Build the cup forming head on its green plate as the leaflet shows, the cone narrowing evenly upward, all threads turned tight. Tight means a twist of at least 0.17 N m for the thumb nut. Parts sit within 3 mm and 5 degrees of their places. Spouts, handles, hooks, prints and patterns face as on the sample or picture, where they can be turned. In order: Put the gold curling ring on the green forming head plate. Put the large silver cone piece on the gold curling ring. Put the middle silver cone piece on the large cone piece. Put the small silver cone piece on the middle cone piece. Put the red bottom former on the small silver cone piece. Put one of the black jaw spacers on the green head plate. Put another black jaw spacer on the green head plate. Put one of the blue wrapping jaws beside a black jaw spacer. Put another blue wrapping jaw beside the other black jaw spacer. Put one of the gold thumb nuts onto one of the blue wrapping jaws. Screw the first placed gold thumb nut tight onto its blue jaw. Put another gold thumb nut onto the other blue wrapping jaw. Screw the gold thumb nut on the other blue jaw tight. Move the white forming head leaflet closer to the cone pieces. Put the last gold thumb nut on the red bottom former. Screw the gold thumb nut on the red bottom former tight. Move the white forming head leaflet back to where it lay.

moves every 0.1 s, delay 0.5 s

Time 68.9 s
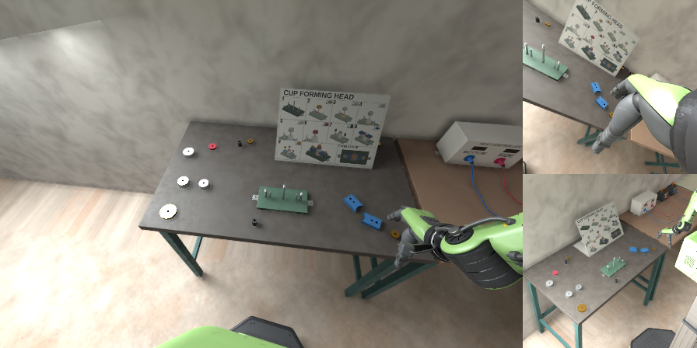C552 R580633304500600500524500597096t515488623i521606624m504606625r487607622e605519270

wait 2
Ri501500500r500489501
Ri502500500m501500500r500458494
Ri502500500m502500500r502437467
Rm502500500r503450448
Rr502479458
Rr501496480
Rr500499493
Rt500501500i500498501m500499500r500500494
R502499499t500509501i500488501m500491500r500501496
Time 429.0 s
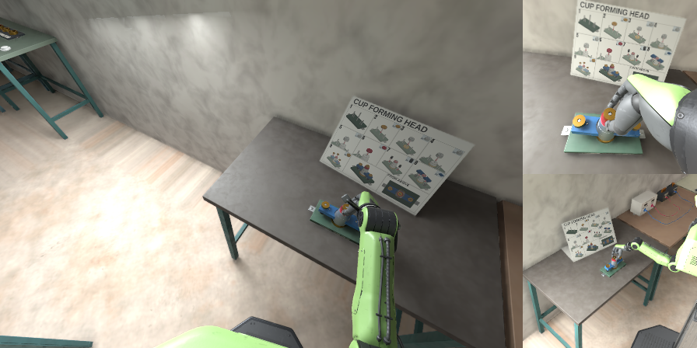C552 R570667346471591531573500568013t508528623i515568626m506545563r490543555e551638242

Rm500499504r500499504
Rm500500502
Rm500500501
hold
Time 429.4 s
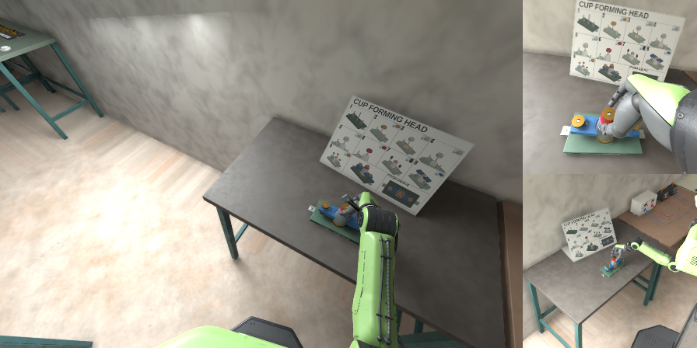C552 R570667346471591531573500568025t514519624i515574625m506544569r490541561e551637242

hold
R500499500499498499500
R500499500497496497500
R499499501495493495500
R499500502494491493500
R499499503493488492500
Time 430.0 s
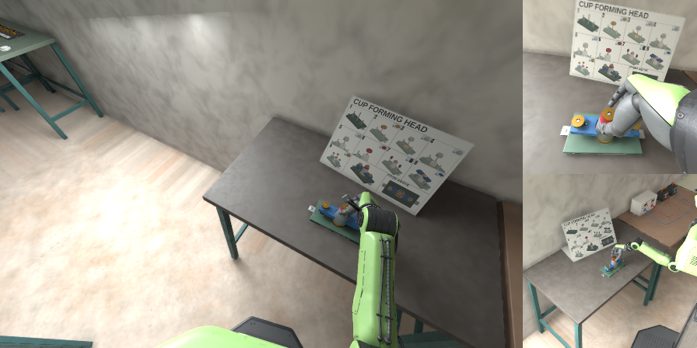C552 R570667346471591531573500568023t514520624i515574625m506543574r490540566e551637242

R499500502492486491500
R498499502493485491500
R498499501494485491500
R498499501495485491500
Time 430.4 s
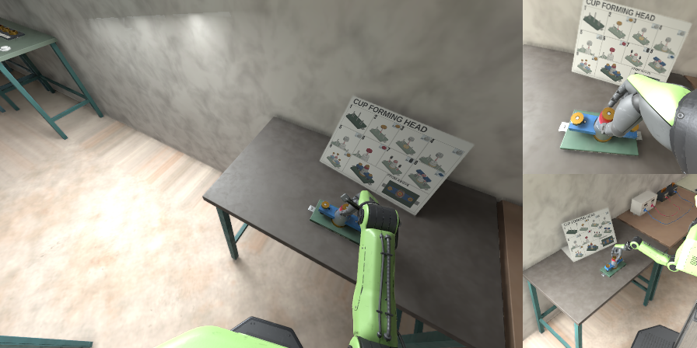C552 R570667346475594523567500574023t514520624i515574625m506543574r490540566e551637245

R499500501495485490500
R498500501496485490500
R498500501496484490500
R498500501497484490500
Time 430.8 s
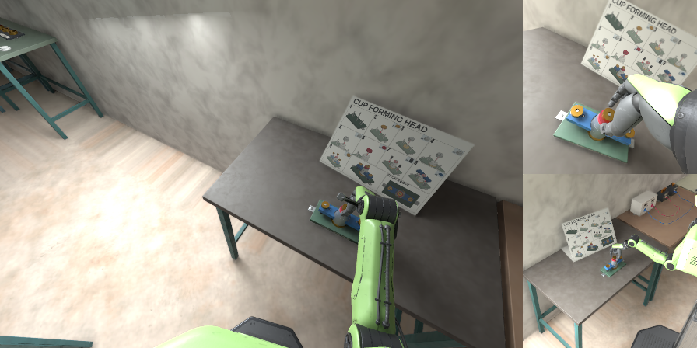C552 R570667346485598509550500586023t514520624i515574625m506543574r490540566e551636250

R498500501497485490500
R498500500498485490500
R498500500499485490500
R497500499500485490500
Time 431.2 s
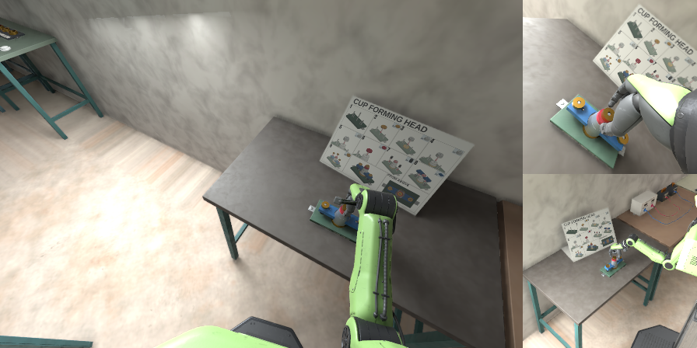C552 R570667346498600501530500595023t514520624i515574625m506543574r490540566e550635252

R497500499500485490500
R498500499500486490500
R499500500500488491500
R499501500501491493500
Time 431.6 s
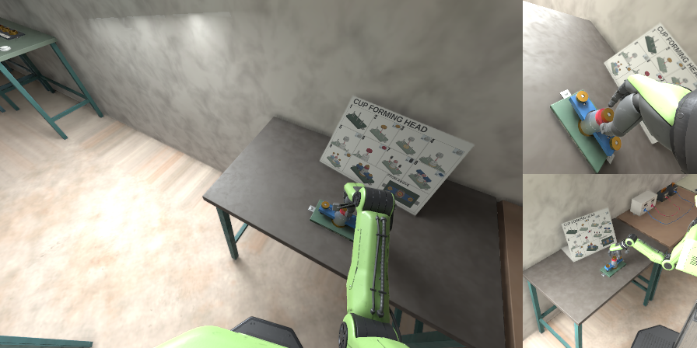C552 R570667346512599499508500600023t514520624i515574625m506543574r490540566e549635253

R499501499501494495500
hold
hold
hold
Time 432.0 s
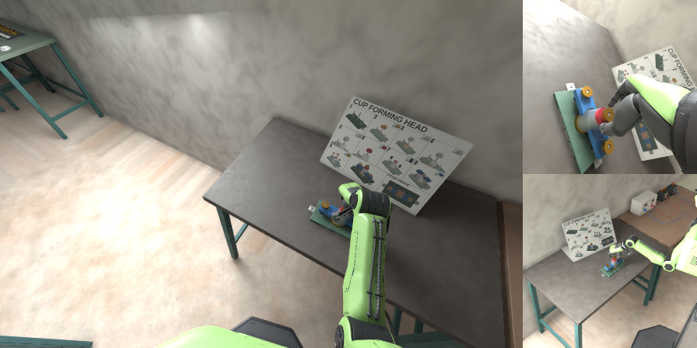C552 R570667346526596503488500599023t514520624i515574625m506543574r490540566e547635252

Rt501504500i500496500
Rt501505500i500495500
hold
Rt500504500i500495500
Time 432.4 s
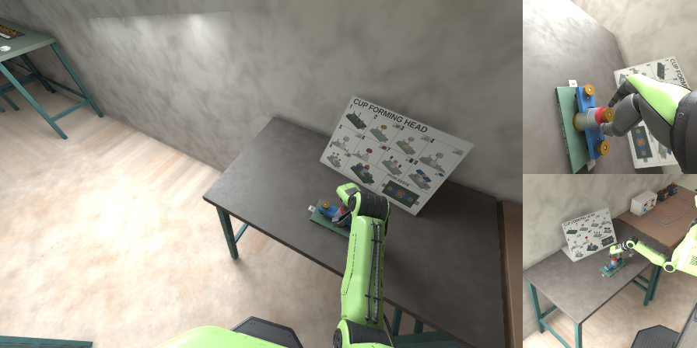C552 R570667346530595505483500599023t515520624i515574625m506543574r490540566e546636250

Rt500503500i500495500
Rt500503500i500495500
Rt500499500i500497500
Rt501515496i502485495m500500499r500500499
Rt503531488i505470487m500500497r500500497
Rt505542480i508460478
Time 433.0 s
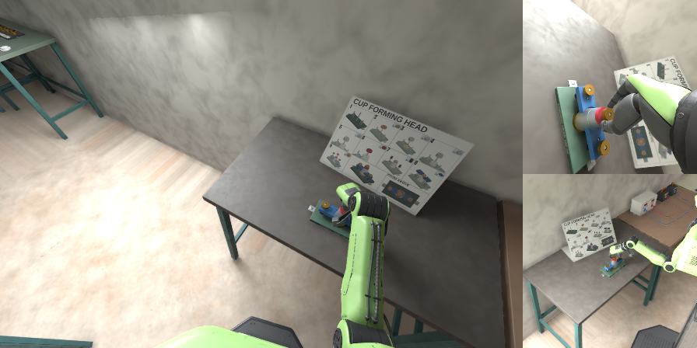C552 R570667346530595505483500599015t515526624i516568626m506543574r490540566e546636251

Rm500500497r500500497
Rt504541480i508461478m500500497r500500497
Ri508460478m500500497
Rm500500497r500500497
hold
Rm500500497r500501497
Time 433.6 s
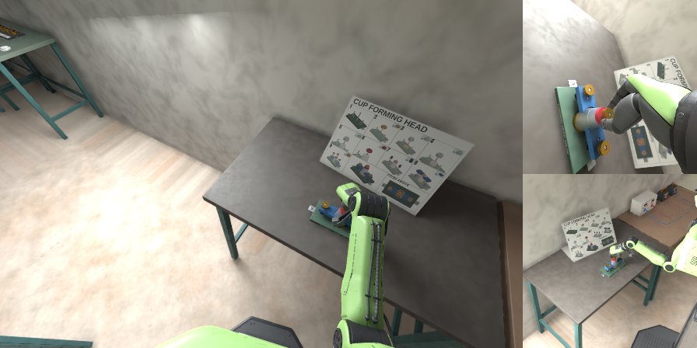C552 R570668346530595505483500599010t516529624i515564625m506543571r490540563e546636251

R499499501500502501500
R500499501499504503500
R500499501499507506500m500501498r500501499
R501499501499510508500
R501499501500512509500
